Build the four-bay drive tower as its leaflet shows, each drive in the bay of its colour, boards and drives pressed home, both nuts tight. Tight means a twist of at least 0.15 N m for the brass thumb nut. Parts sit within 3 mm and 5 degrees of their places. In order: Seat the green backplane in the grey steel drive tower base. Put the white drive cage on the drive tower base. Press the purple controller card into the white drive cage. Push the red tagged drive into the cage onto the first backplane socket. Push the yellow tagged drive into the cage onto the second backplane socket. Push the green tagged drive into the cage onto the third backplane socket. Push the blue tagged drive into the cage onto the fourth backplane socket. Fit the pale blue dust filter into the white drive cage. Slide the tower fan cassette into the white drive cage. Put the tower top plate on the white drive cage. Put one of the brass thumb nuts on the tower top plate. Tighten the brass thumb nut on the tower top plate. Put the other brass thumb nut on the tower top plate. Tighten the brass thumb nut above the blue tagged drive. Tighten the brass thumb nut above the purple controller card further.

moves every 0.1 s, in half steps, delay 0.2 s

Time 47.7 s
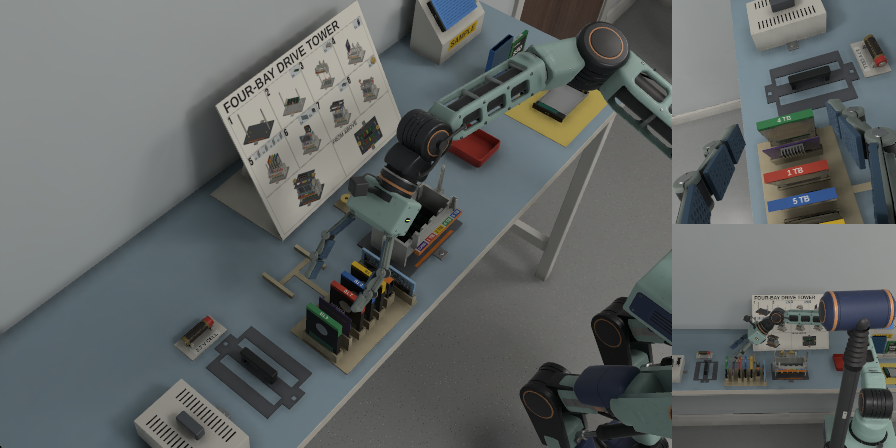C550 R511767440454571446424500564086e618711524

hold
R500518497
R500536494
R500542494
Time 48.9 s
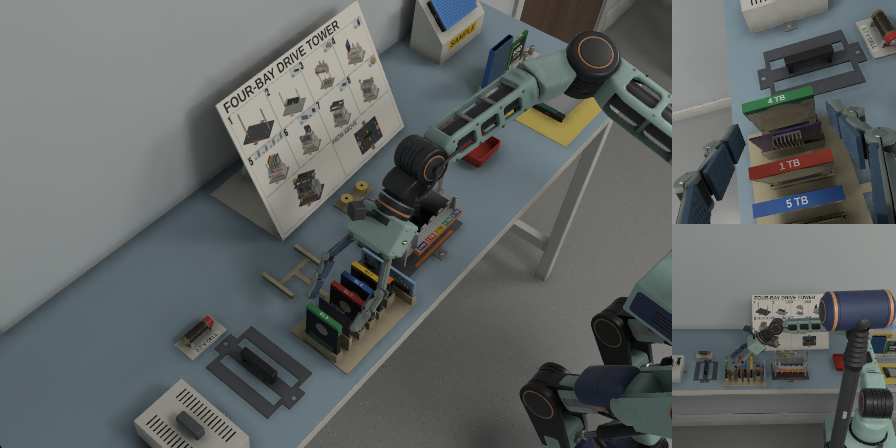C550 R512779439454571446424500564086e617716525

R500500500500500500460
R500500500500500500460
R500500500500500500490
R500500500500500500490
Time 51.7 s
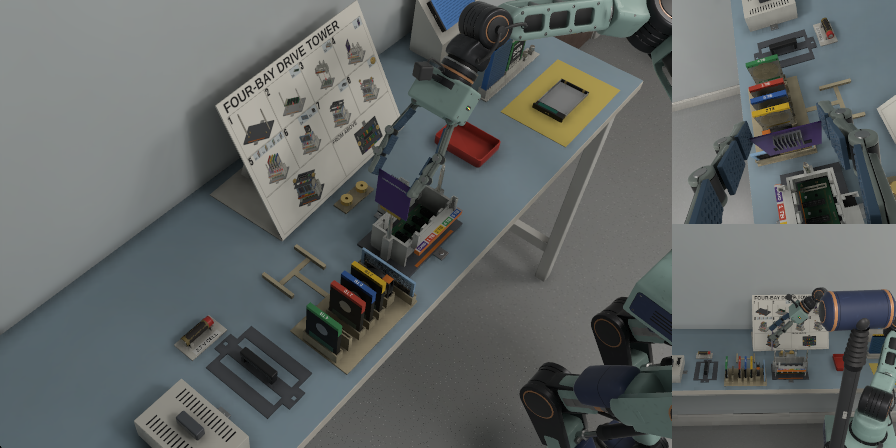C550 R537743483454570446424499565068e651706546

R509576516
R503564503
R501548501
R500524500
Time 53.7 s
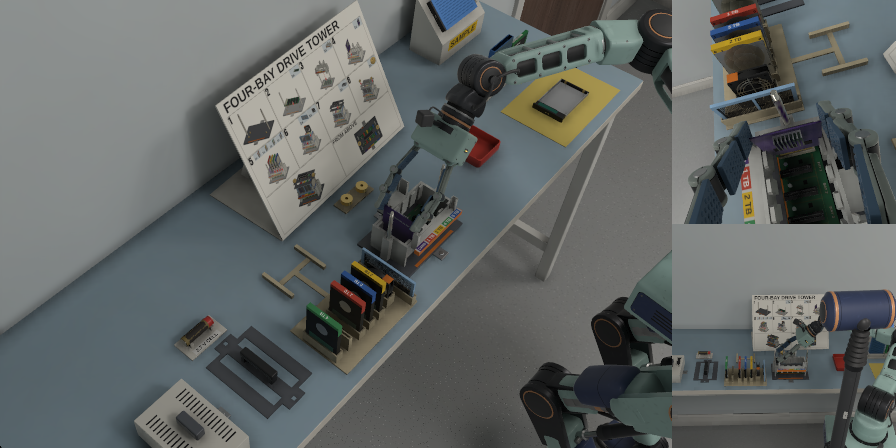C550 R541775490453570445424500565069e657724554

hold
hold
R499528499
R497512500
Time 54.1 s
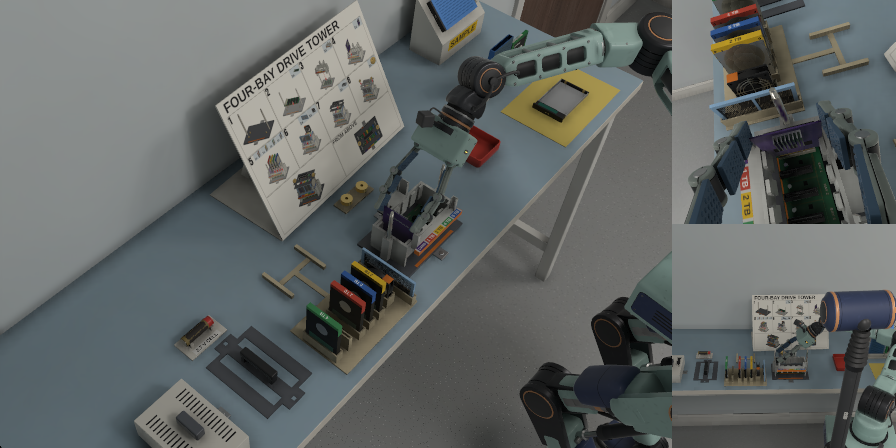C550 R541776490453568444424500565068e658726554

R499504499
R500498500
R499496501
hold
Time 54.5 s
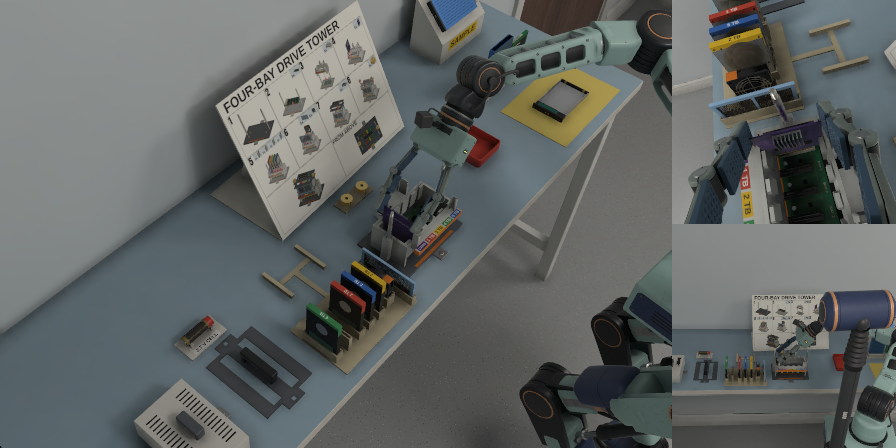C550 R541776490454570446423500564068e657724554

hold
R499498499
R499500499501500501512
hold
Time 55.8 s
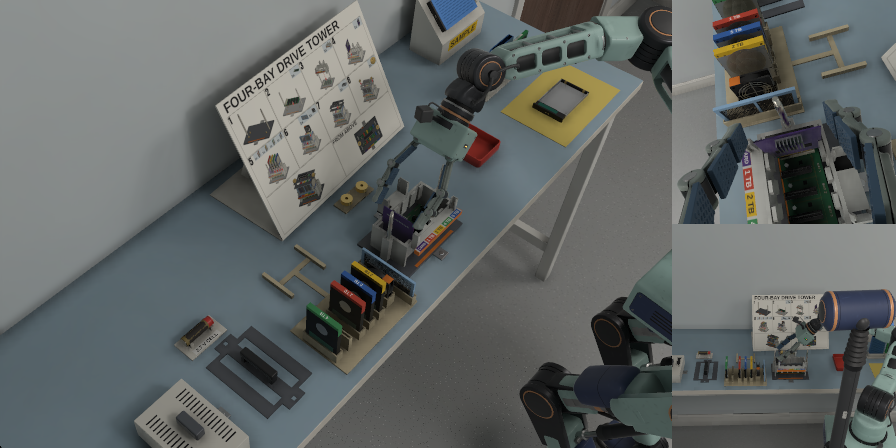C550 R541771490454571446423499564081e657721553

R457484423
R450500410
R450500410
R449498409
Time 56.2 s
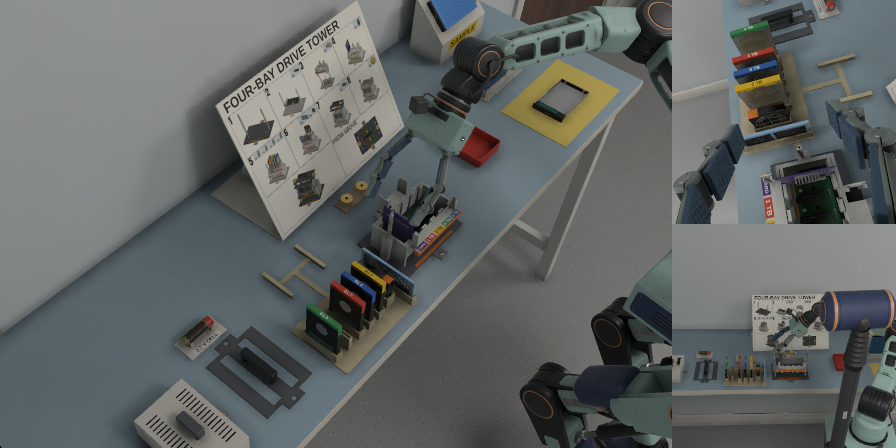C550 R535761480455571446423500564086e649714548

R450500410
R450502413
R454506420
R467518440499502501500
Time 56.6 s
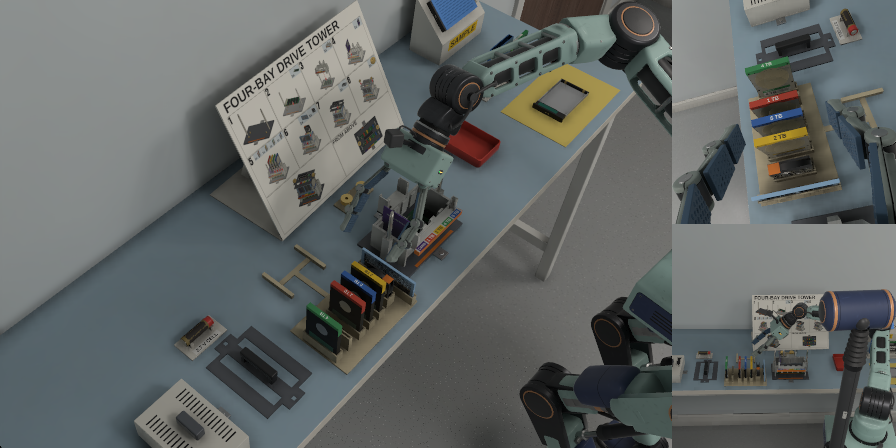C550 R524761460455571446423500564086e634711538

R483532470
R493524490
R499508499
hold
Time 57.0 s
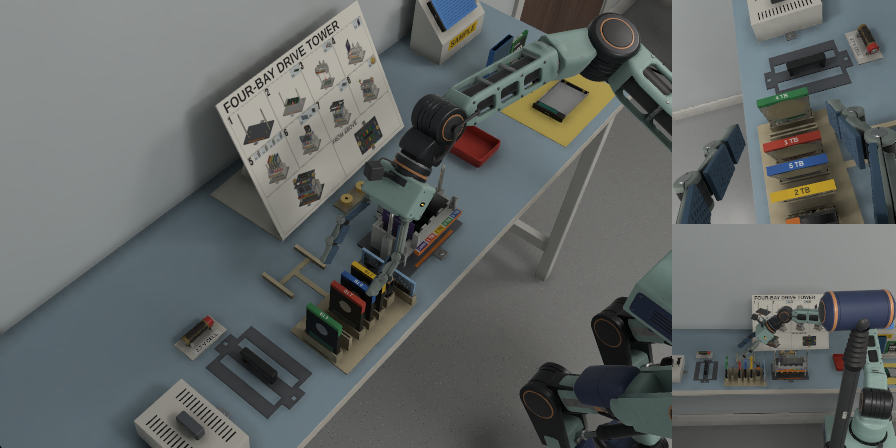C550 R517765446454571446424500565086e624711530

hold
hold
hold
R500520500
R501538499
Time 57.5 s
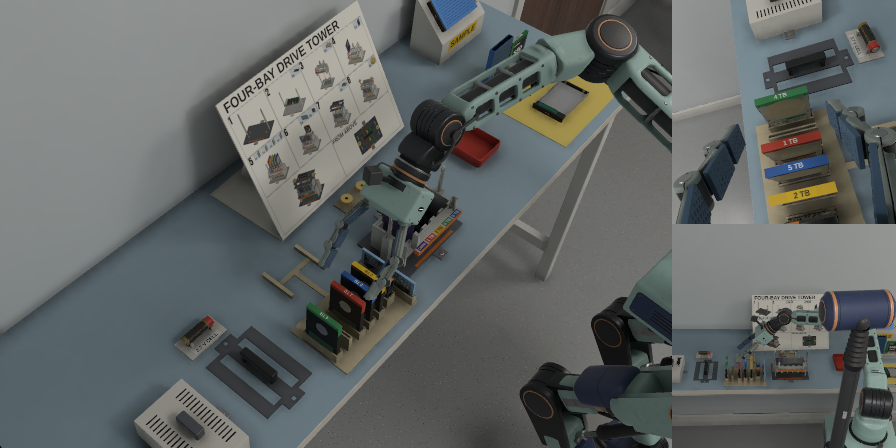C550 R517766446454571446424500565086e624711530

R501544499500498500500
R500536500
R499530501
R500524500
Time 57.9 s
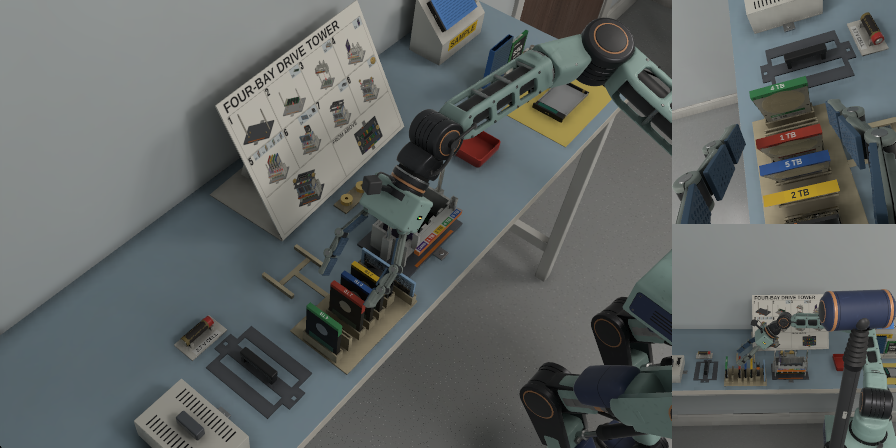C550 R517772446454571446423500564086e623714531

R501514499
hold
hold
R499498501500500500460
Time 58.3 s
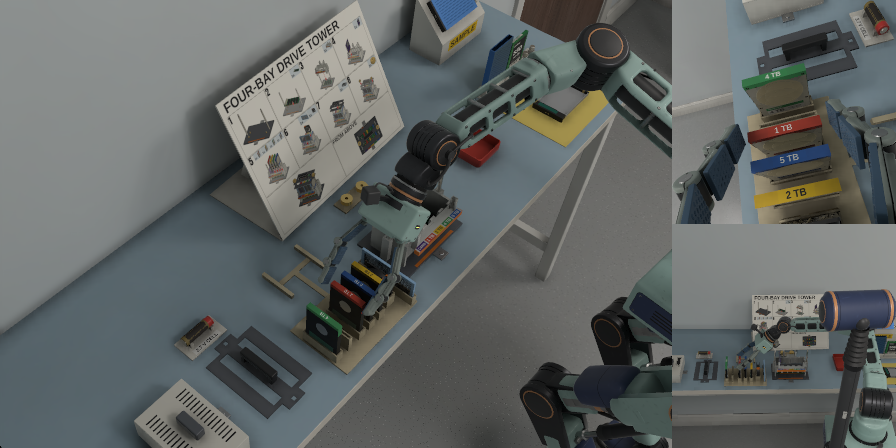C550 R517777446454571446423500564086e623717531

R500500500500500500460
R500500500500500500460
R500500500500500500460
R500498500500500500460
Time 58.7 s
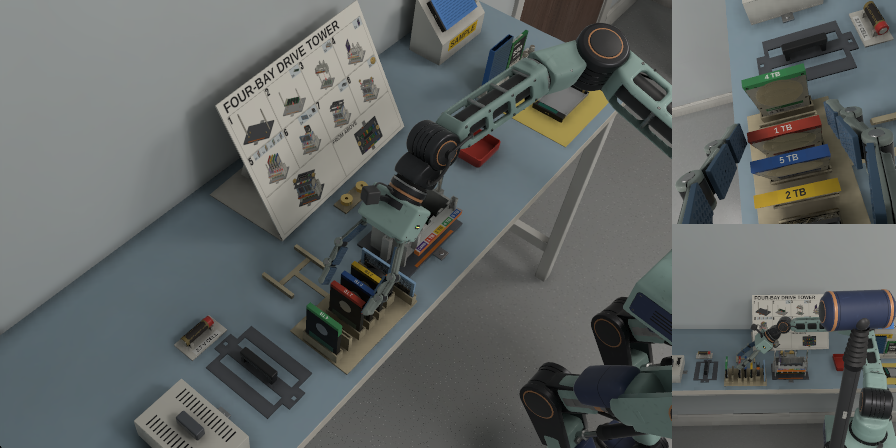C550 R517777446454571446423500564078e623717531

R500498500500500500490
R500500500500500500490
R500500500500500500490
hold
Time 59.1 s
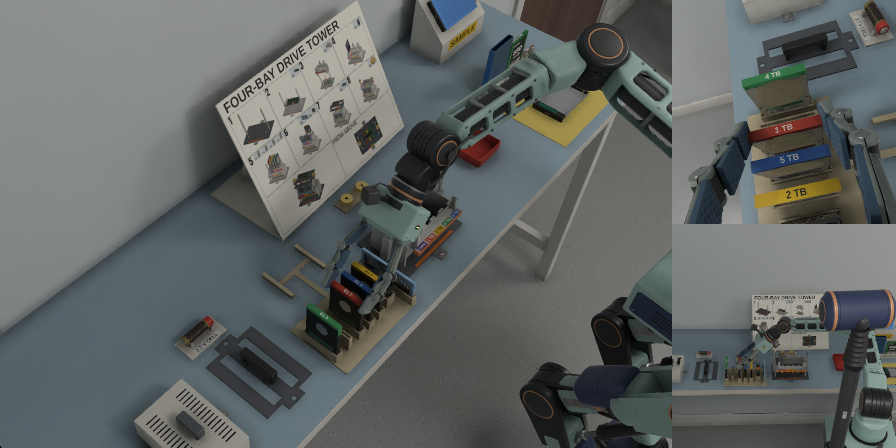C550 R517777446455571446423500564069e623716531

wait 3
R500482500
R500460500
R500438500
R500424500
R500410500
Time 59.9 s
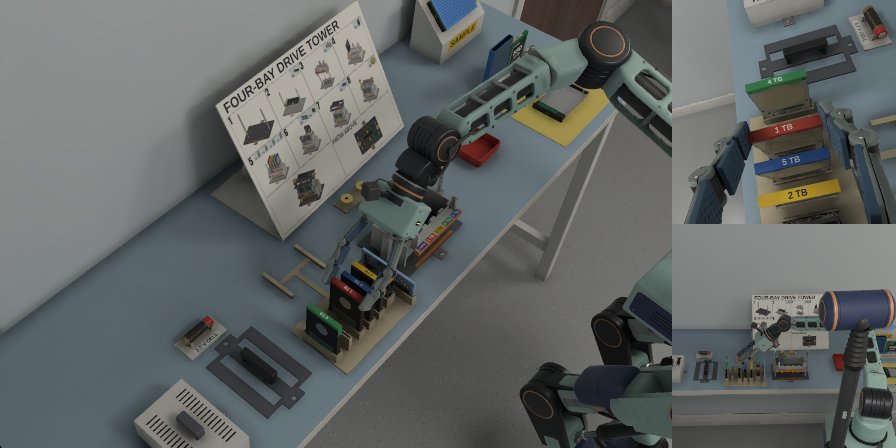C550 R517773446454571446423500564069e623715531

R503404503
R509404513
R516412529
R530436554
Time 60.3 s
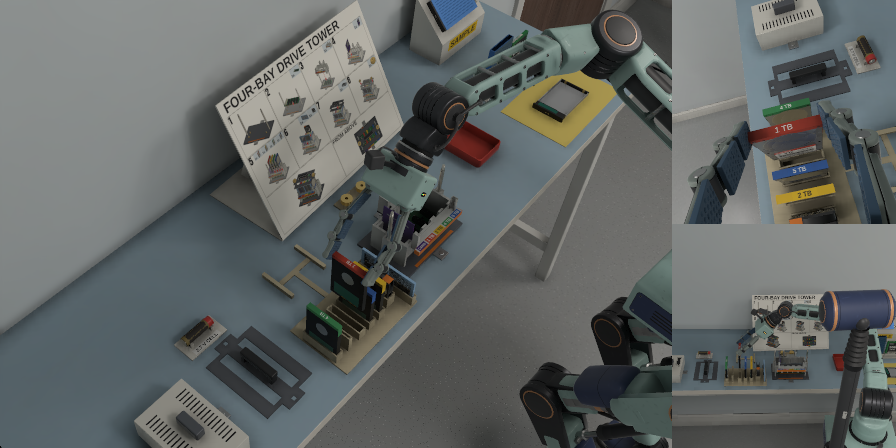C550 R517755446455571446423500564069e625707529

R542464573
R549486583
R550496584
R550502584e563510542
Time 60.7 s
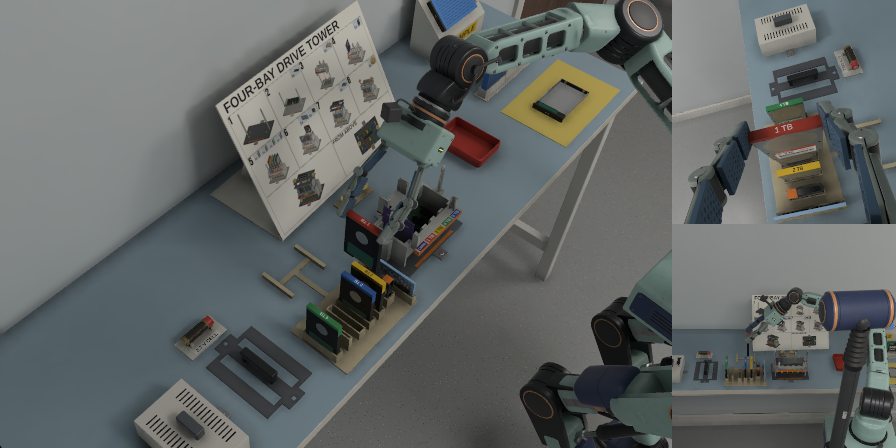C550 R523740457454571446423499564069e634703534

R549502586
R550502587
R549504583
R545520576
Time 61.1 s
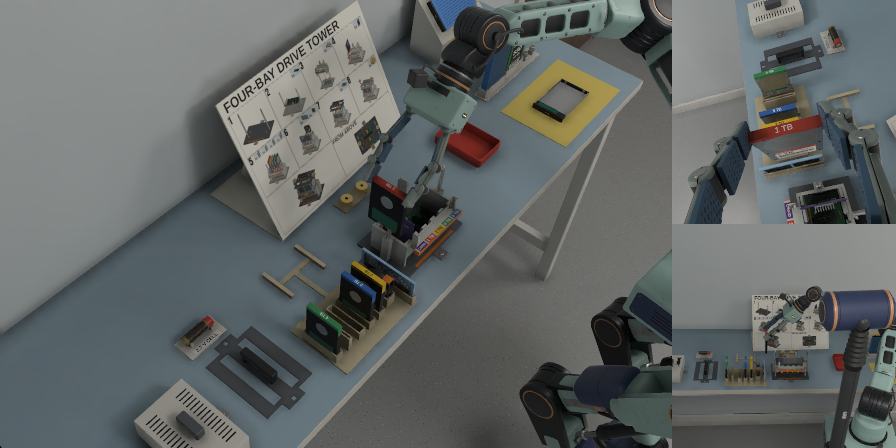C550 R534740476454570446423499564069e648705544

R538542565
R524562541
R510570520
R503562506
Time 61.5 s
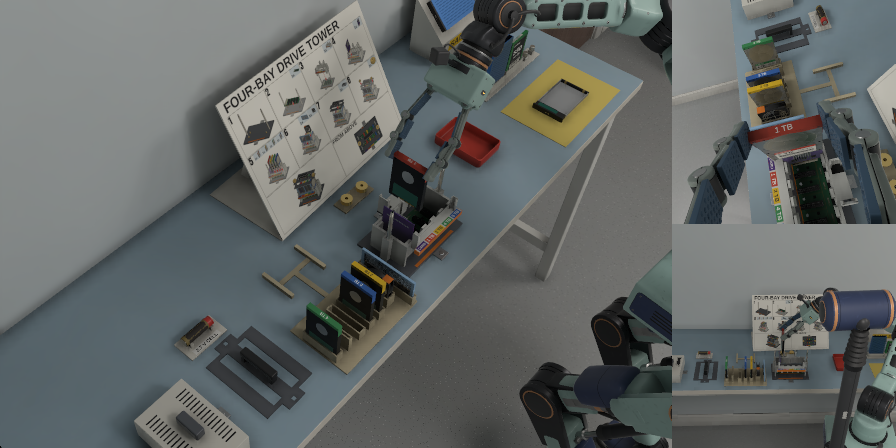C550 R544744493454570446423499564069e660711551

R501544501
R500522500
R500506500
hold
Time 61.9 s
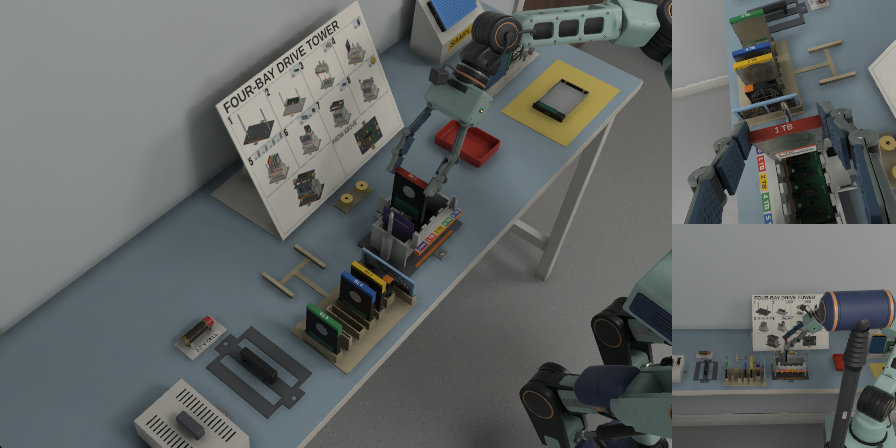C550 R545757495454570446423500564069e662718554

hold
R501512499
R500524497
R500530497501500501500
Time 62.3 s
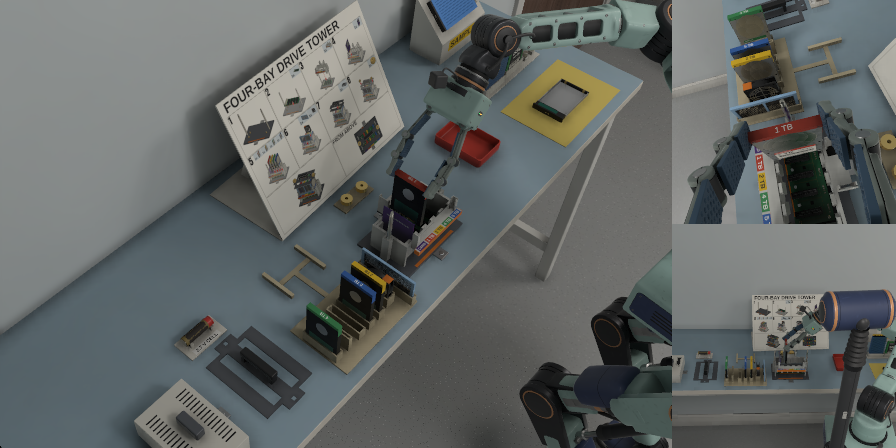C550 R545758495454571446423499564069e662718554

R500532500
R501538501501502499500
R500544500
R500538500
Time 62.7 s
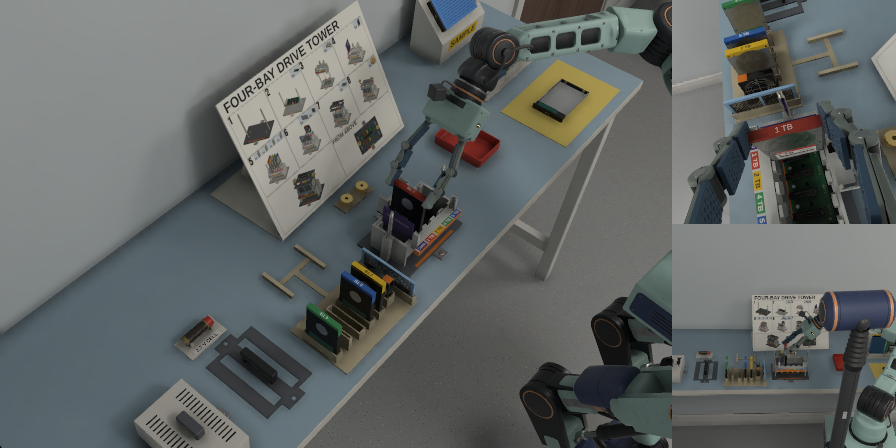C550 R545765495454571446423499564069e663720555

R500526500
R500522500
R500526500
R499528501
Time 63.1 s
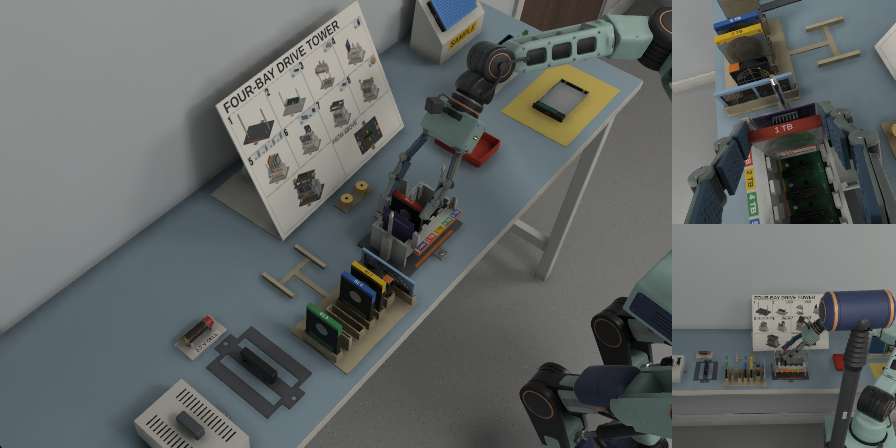C550 R545772495454571447424499565069e662723555

hold
hold
R500516500
R500506500
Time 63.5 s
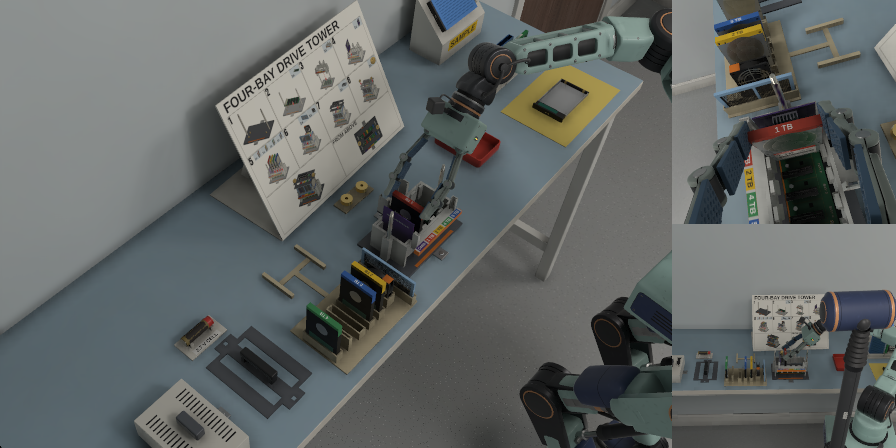C550 R545772495453570446424499565069e663725556

R500500500
R499496499
hold
hold
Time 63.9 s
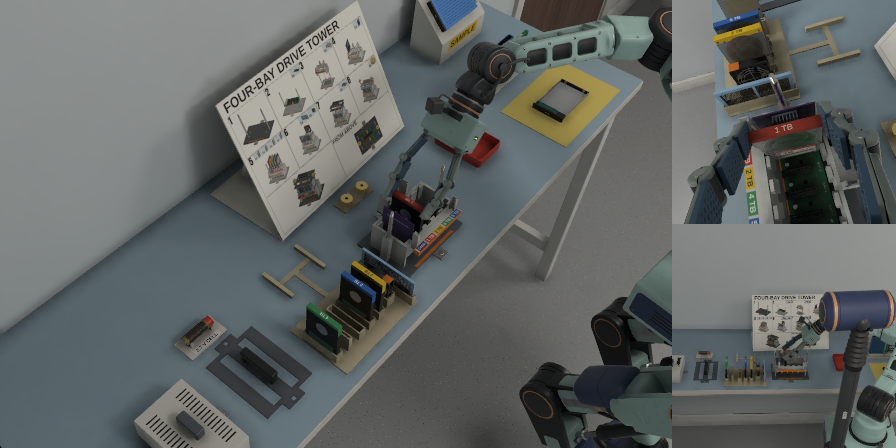C550 R545772495454571447424499565069e663724555

hold
R500500500500498500512
hold
R500500500500500500500
hold
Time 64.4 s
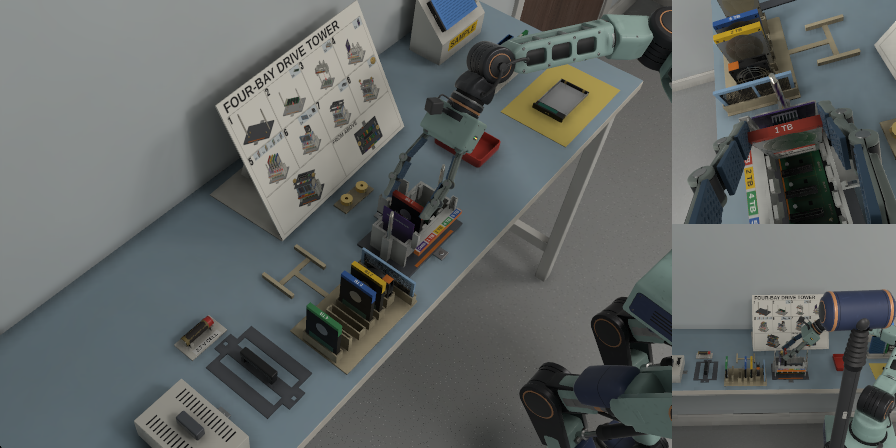C550 R545772495454571447424499564070e662723555

hold
hold
hold
R500478500
R497456497500500500505
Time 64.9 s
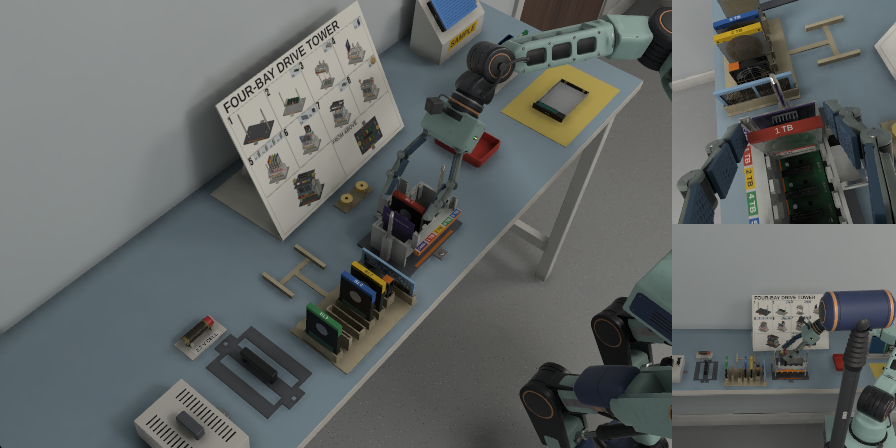C550 R545772495454571447424499565081e662723555

R490448480
R479456459
R466472433
R456490413
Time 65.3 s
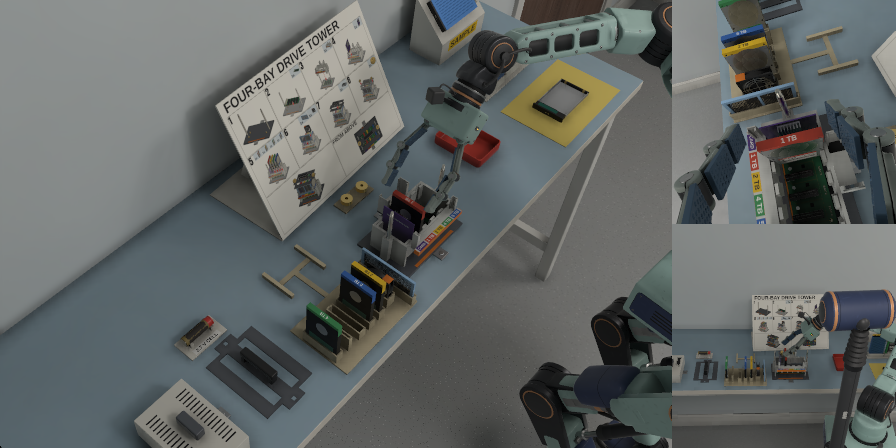C550 R544764493454571447424499565086e661719554

R450500407499500501500
R450500407
R455502409
R457504415
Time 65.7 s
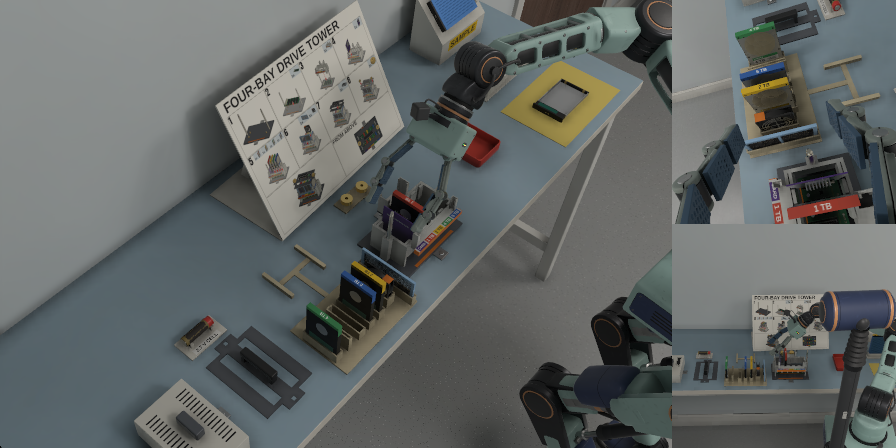C550 R536761476454571447423499564086e649714548

R470518441
R482530465
R492524488497500500500
hold
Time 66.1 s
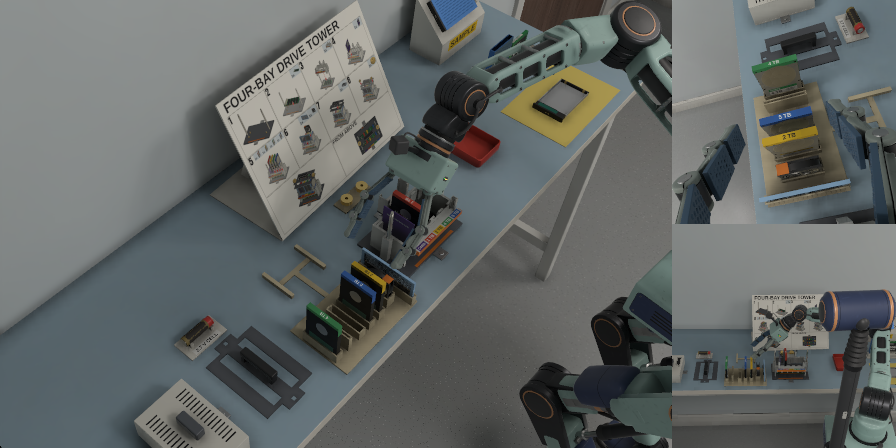C550 R527763458455571446423499564086e636711539

R501502501500500500500
hold
R500504500
R499518501
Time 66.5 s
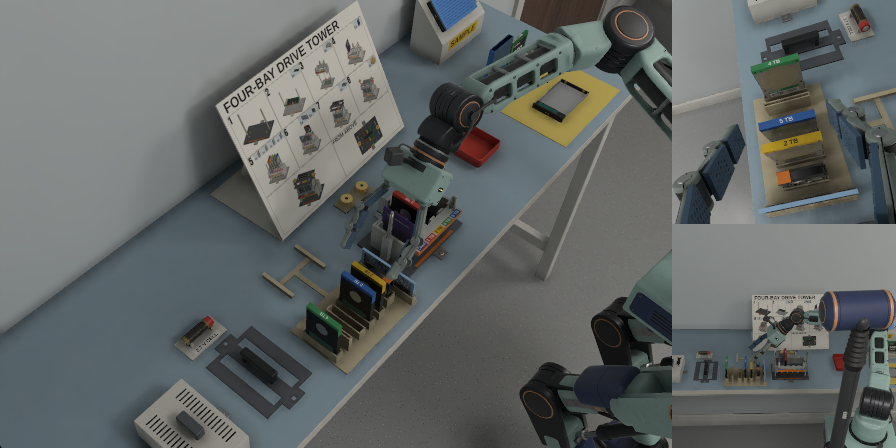C550 R526766457455571446423500564086e634712539

R500534500
R500540500
R500536500
R501532499
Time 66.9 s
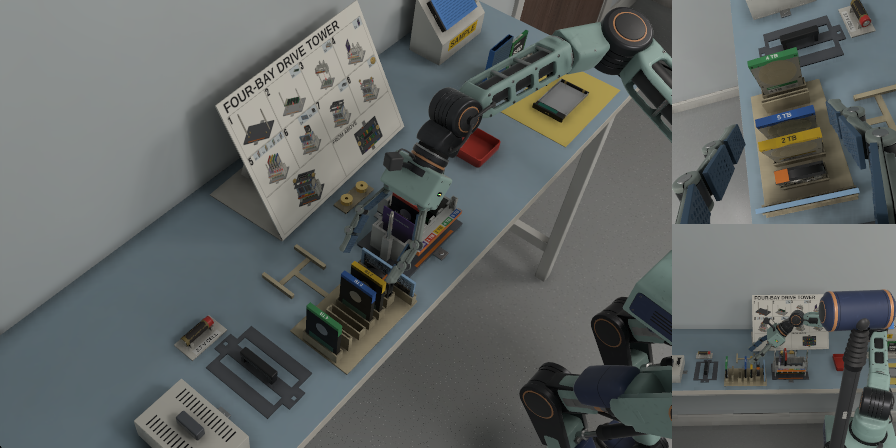C550 R526770457455571446423500564086e633714539

R500524500
R500512500
hold
hold
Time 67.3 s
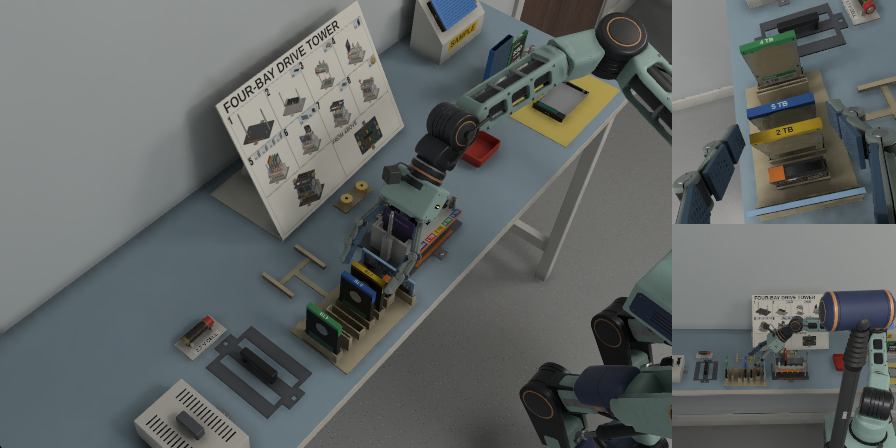C550 R526776457455571446423500564086e633717540

R501500501501500501460
R501500501501500501460
R500500500500500500460
R497500500500500500460
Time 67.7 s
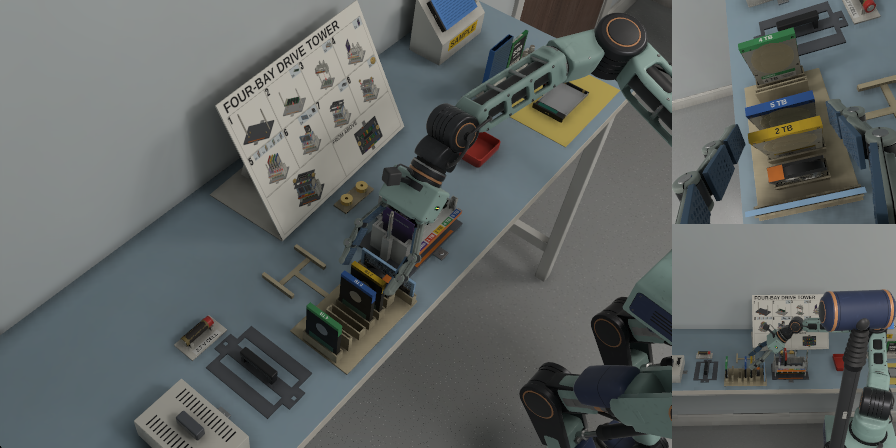C550 R526777457454571446423500564086e633717540

R500500500500500500460
R500500500500500500490
R500500500500500500490
R500500500500500500490
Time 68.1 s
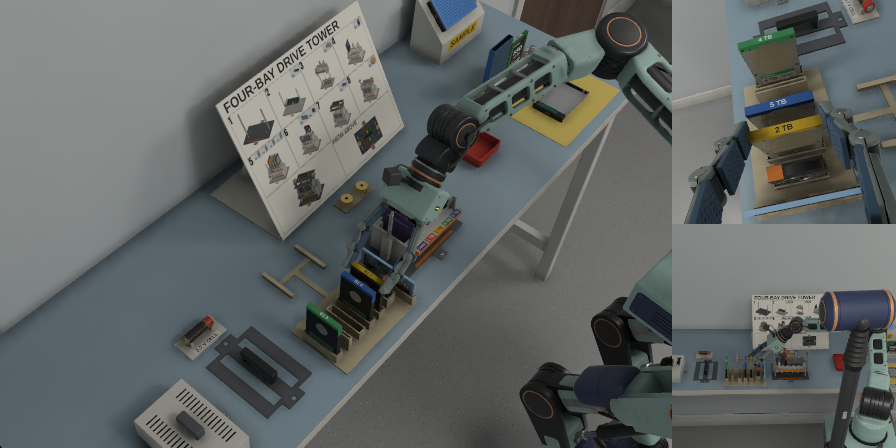C550 R526777457454571446423499564069e633717540

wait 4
R500482500
R500460500
R500436500
R500418500
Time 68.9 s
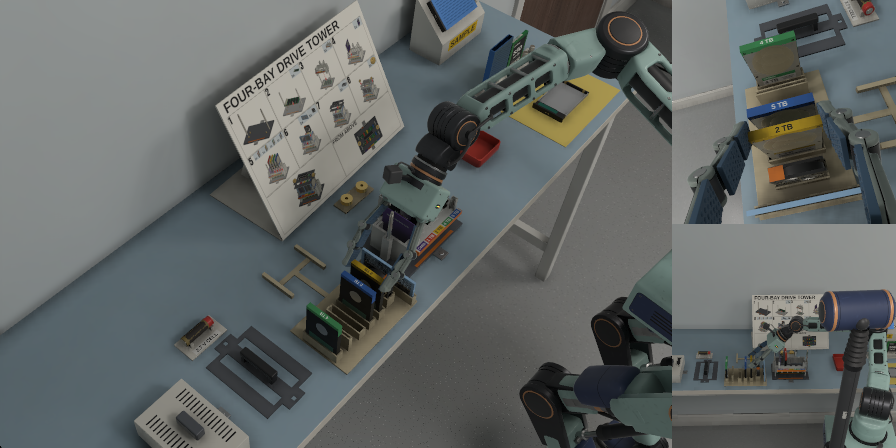C550 R526774457454571446423499564069e633716540

R500406500
R503400503
R511406517
R521416538
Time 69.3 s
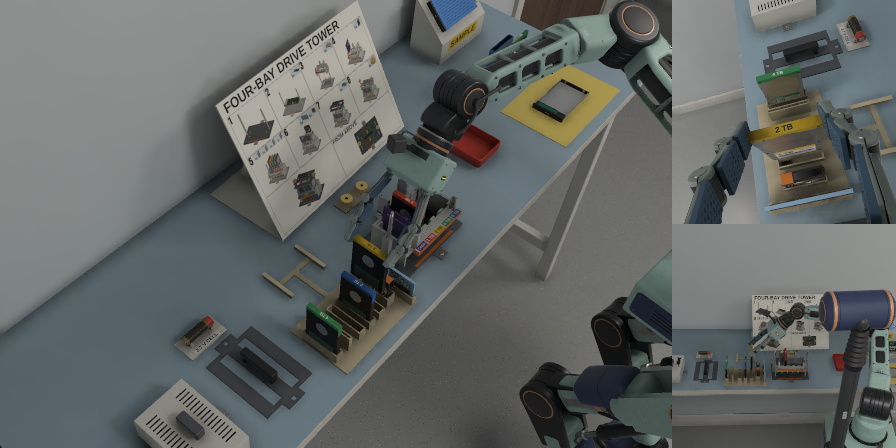C550 R526756457454571446423499564069e635709538

R533444562
R543470580
R548490589
R550498590499500499500
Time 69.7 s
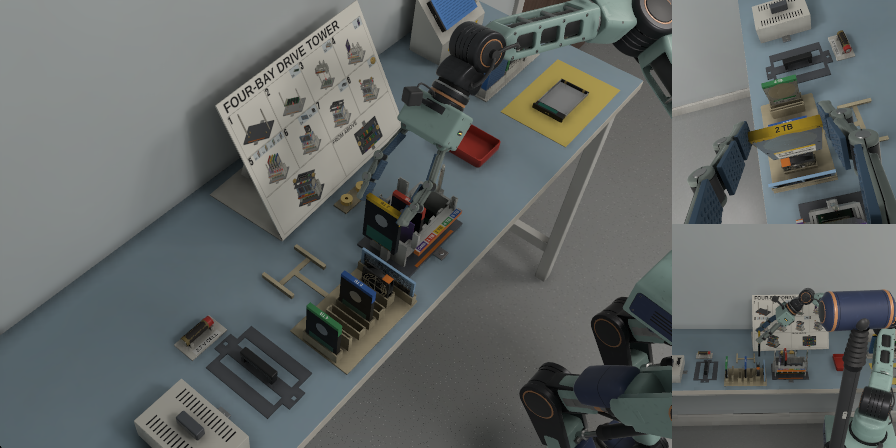C550 R532741467454571447423499564069e641704540

R550502590
R548504589
R546518583
R538538571
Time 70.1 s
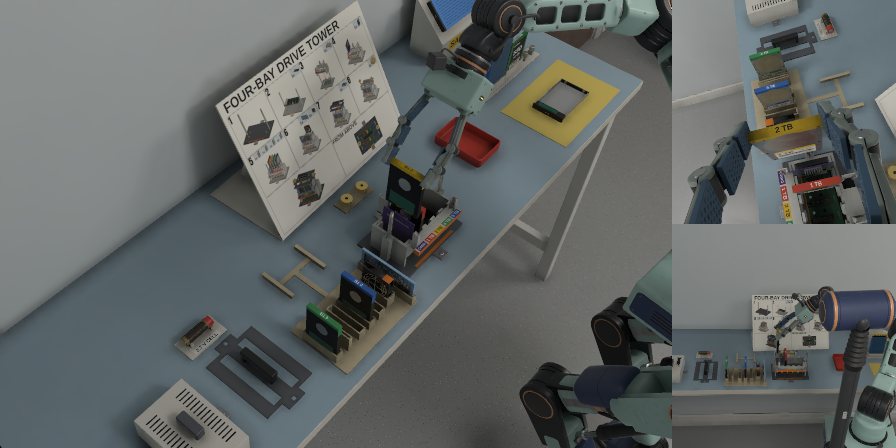C550 R542740487454571446424499565069e655708548

R525560548
R512572522
R503566506
R501548501
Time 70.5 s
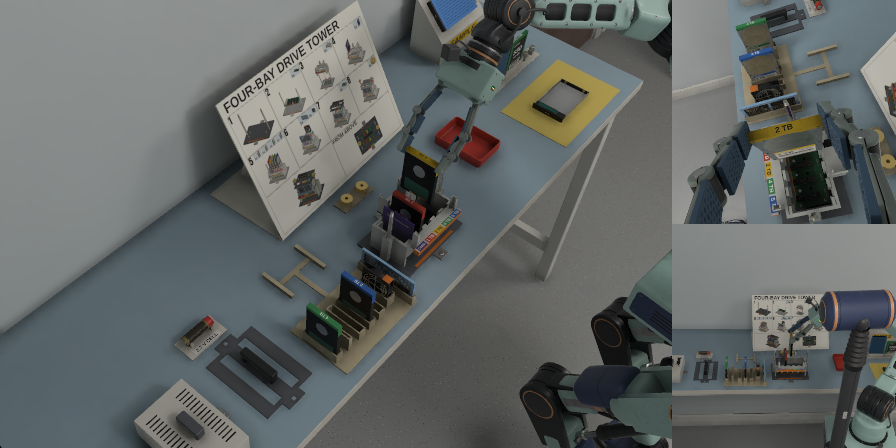C550 R549749500454570446424500564069e666715554

R501524501
hold
R500500500
hold
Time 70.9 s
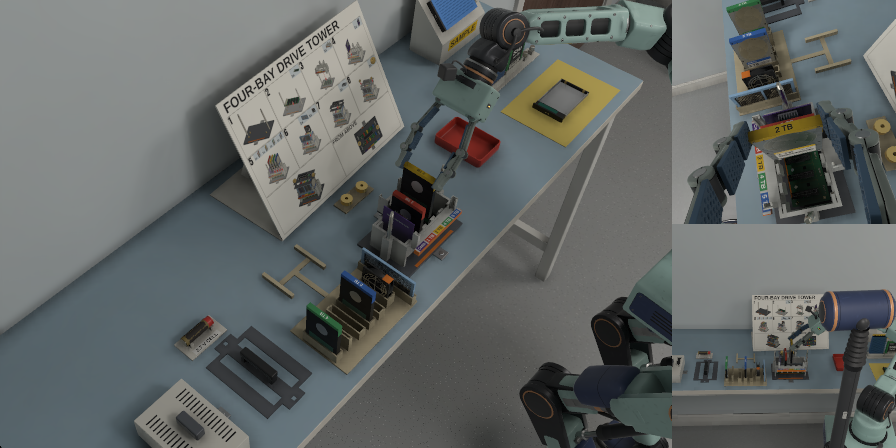C550 R549758501454571446424500564069e667721556

R500502500
R500510500
R500522497
R501530499
R500532500
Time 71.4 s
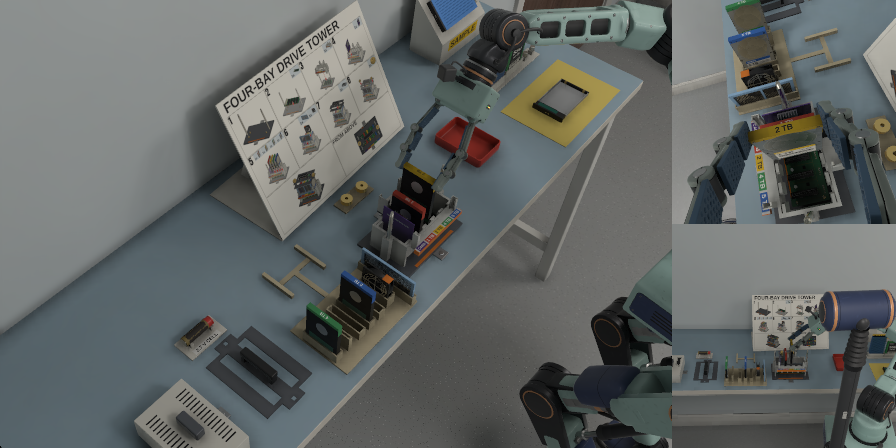C550 R549759500454571446424500564069e667721556

R500538500
R500544500
R500534500
R500526500
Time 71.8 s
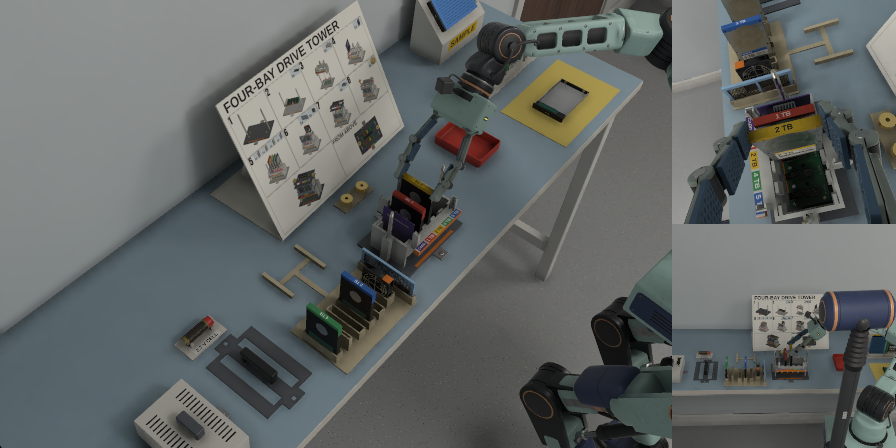C550 R549767500454571446424500564069e667724556

R500524500
R501526501
R500526500
hold
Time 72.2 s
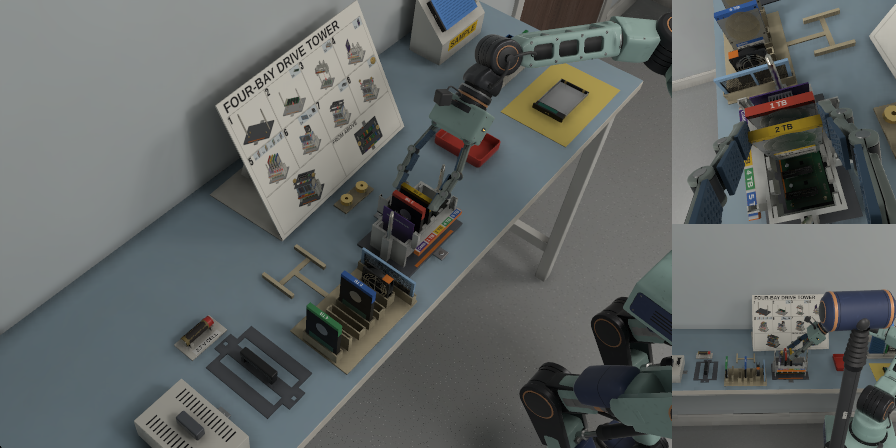C550 R550772500454570446424500564069e668727557

hold
R497516500
R497506500
R499500499
R499496499
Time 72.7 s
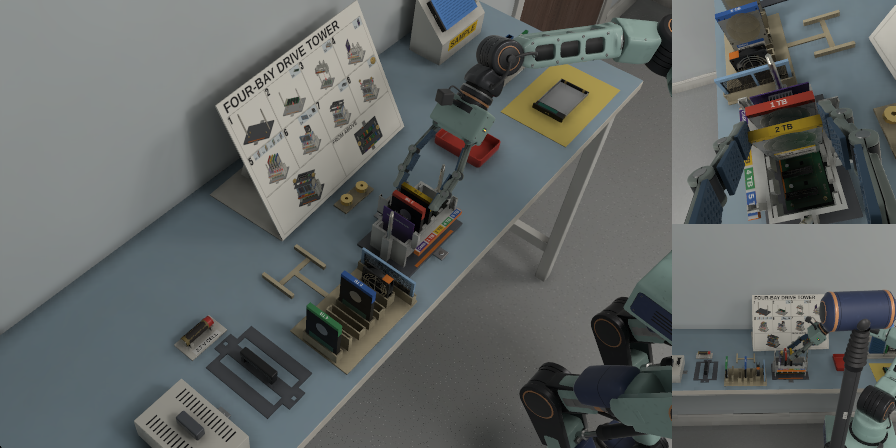C550 R550772500453569445424499564069e668728557

hold
hold
R497498500
R497500500500500500512
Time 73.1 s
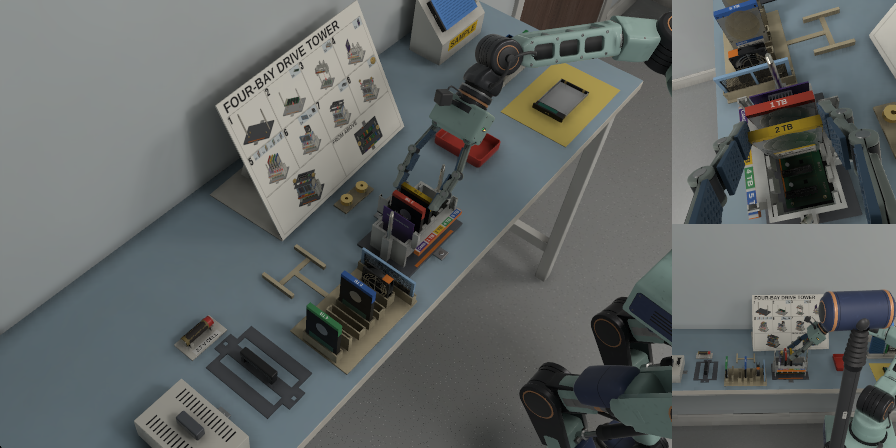C550 R550772500454571446424499564069e668727557

hold
hold
hold
hold
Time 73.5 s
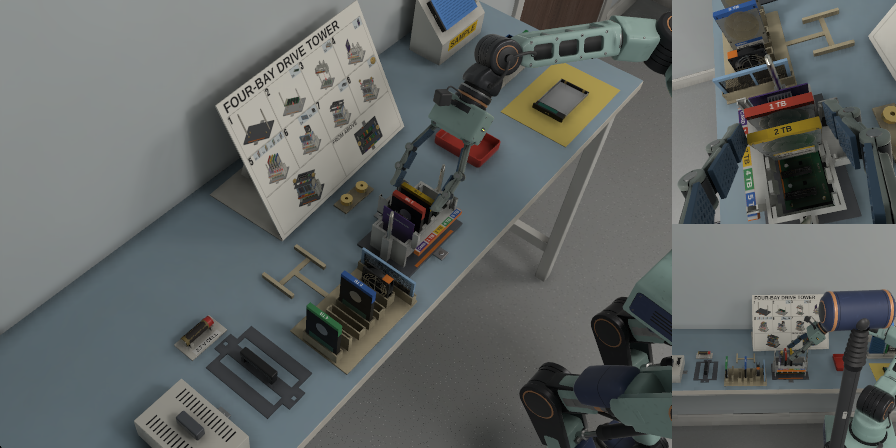C550 R549772500454571446424499564081e667727557

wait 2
R501478499
R499456496500500500505
R488448481
R472456461
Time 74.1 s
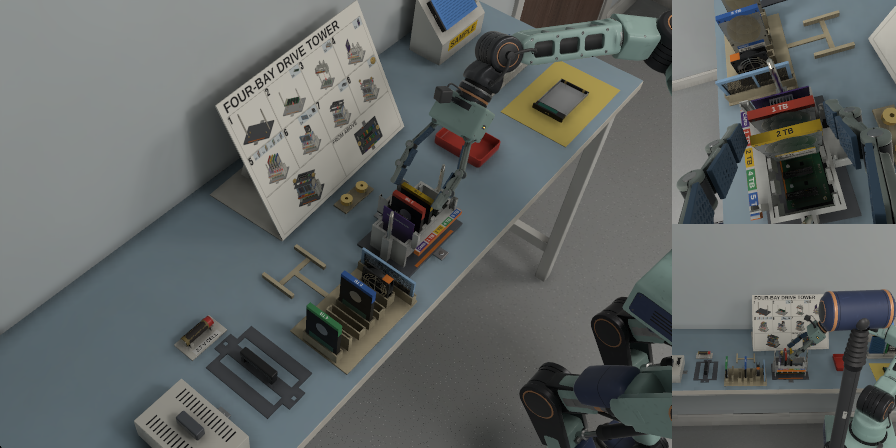C550 R549768500454571446424499564081e667726557

R458472436
R447492418
R442502412
R440500408499500501500
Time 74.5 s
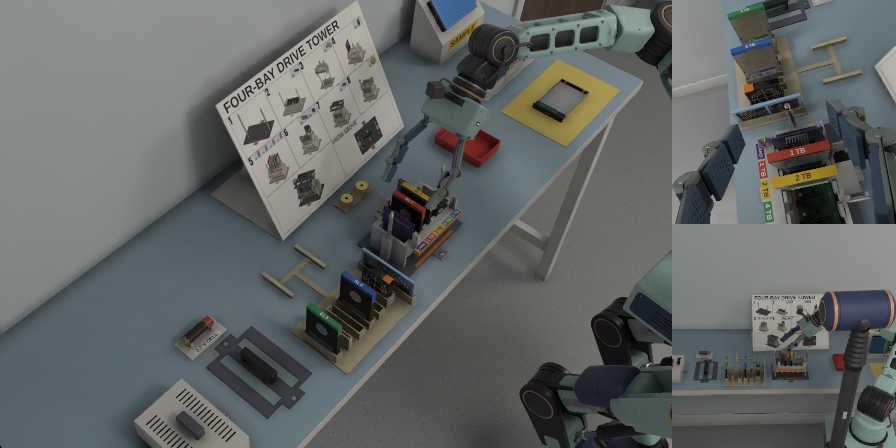C550 R543761490455571446423500564086e660719554

R442500410
R442500412
R442500412
R442498412
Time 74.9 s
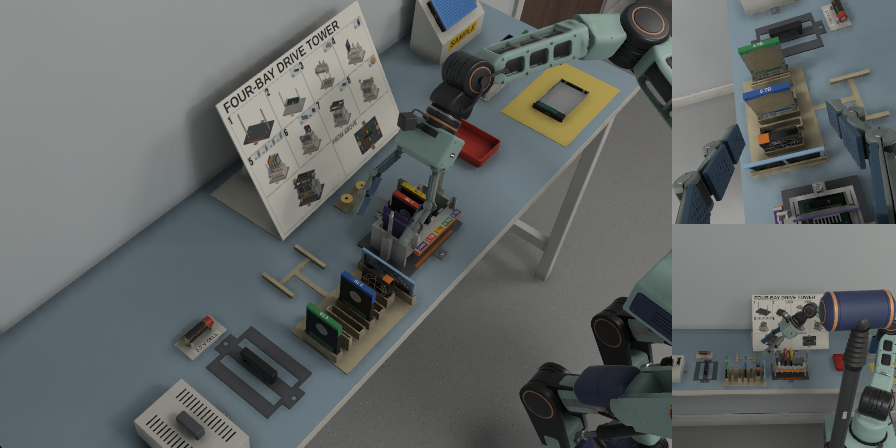C550 R530761470455571446423500564086e644715546

R442500412
R440500411
R443502414
R447504421
